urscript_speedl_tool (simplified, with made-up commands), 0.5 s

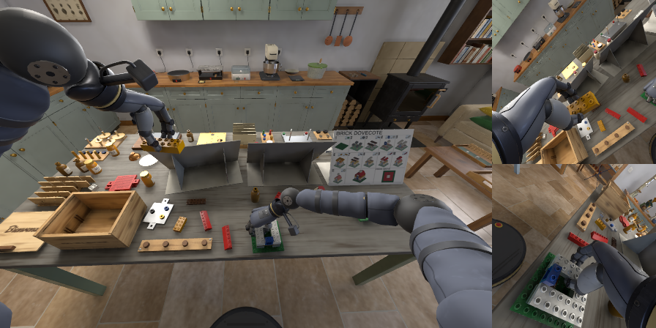R 52 667 304, -1 100 -2, -99 -1 -10, 25, tips 16 25 124, 24 65 124, 6 65 124, -10 43 56, -22 42 51. L -203 228 327, 0 100 0, -14 0 -99, 25, tips 15 -26 125, 24 -66 125, 7 -66 125, -10 -43 56, -22 -42 51. Base. Head 0 43. Camera 711, 0 68 73, 100 0 0

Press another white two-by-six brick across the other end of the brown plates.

right: speedl(in_tool([0.001, -0.002, -0.026, 0.00, 0.00, 0.00]), a=5)
right: rq_move(227)
right: set_thumb([0.000, 0.000, 0.000])
right: set_index([0.000, 0.000, 0.000])
right: set_middle([0.000, 0.000, 0.000])
right: set_ring([0.000, 0.000, 0.000])
right: set_little([0.000, 0.000, 0.000])
left: speedl(in_tool([0.000, 0.000, 0.000, 0.00, 0.00, 0.00]), a=5)
left: rq_move(227)
left: set_thumb([0.000, 0.000, 0.000])
left: set_index([0.000, 0.000, 0.000])
left: set_middle([0.000, 0.000, 0.000])
left: set_ring([0.000, 0.000, 0.000])
left: set_little([0.000, 0.000, 0.000])
set_base([0.000, 0.000, 0.000])
set_head([0.00, 0.00])
